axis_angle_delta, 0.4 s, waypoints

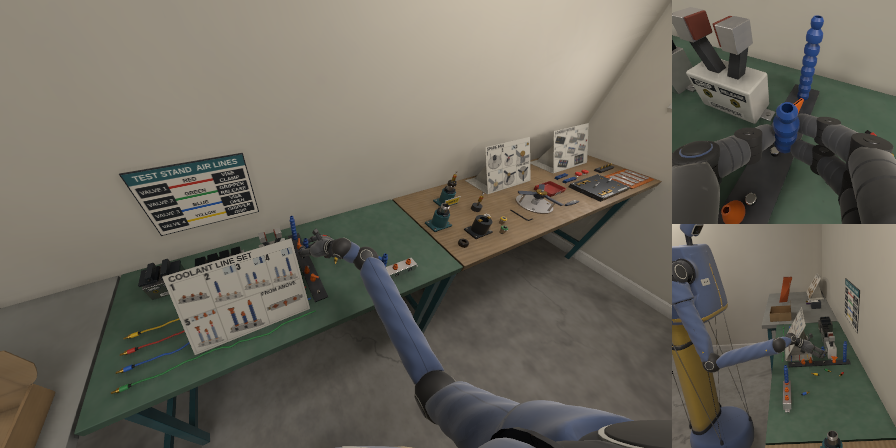R 889 39 976, 64 52 -56, 63 -78 -2, 16, tips 0 -20 176, 15 19 177, -15 18 177. Camera 140 -13 1760, 75 -8 -66, -11 -99 0

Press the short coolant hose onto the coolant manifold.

position: -2.5 -8.9 3.4; rotation: 0.65 -0.04 -0.76 3.3; gripper: 0.1; thumb: 0.0 1.6 -0.6; index: 0.0 -1.3 -0.4; middle: 0.0 -1.2 -0.4
